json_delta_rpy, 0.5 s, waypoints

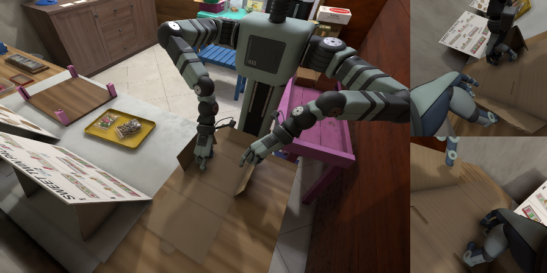R 542 1 801, 0 21 -98, 99 16 3, 28, tips 13 11 90, 13 68 92, 5 36 62, -8 34 56. L 505 138 872, 14 -10 -98, -82 54 -18, 48, tips 13 2 104, 12 -80 104, 5 -37 62, -8 -34 56. Base. Camera 911 186 1380, -60 -33 -73, -51 86 3

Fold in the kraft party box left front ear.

{"right": {"position": {"x": -2.2, "y": 2.0, "z": -11.0}, "rotation": {"roll": -0.2, "pitch": -0.2, "yaw": 0.0}, "grip": 0.38, "thumb": {"thumb_x": 2.7, "thumb_y": -2.2, "thumb_z": 0.2}, "index": {"index_x": 0.0, "index_y": -0.1, "index_z": -0.3}, "middle": {"middle_x": -0.3, "middle_y": 0.0, "middle_z": -0.1}, "ring": {"ring_x": 0.0, "ring_y": 0.0, "ring_z": 0.6}}, "left": {"position": {"x": -25.6, "y": 9.1, "z": -11.7}, "rotation": {"roll": -2.6, "pitch": 9.7, "yaw": 18.6}, "thumb": {"thumb_x": 0.0, "thumb_y": 0.1, "thumb_z": 0.4}, "index": {"index_x": 0.0, "index_y": -0.2, "index_z": 0.0}, "middle": {"middle_x": 0.0, "middle_y": 0.0, "middle_z": -0.7}, "ring": {"ring_x": 0.0, "ring_y": -0.8, "ring_z": -0.5}}}
